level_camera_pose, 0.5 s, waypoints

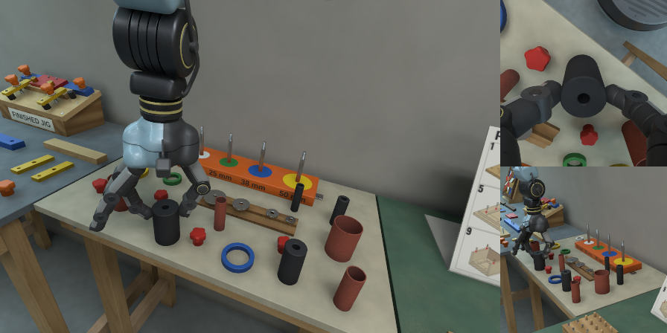R -121 309 362, -2 100 -1, -97 -2 -25, 42, tips 0 -34 175, 30 104 172, 0 31 178, -30 104 172. Camera 384, 6 49 87, 99 -12 0
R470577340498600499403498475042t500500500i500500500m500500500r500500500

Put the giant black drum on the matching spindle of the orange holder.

R475562345498600499403497475027t500512497i500494503m500482495r500494503
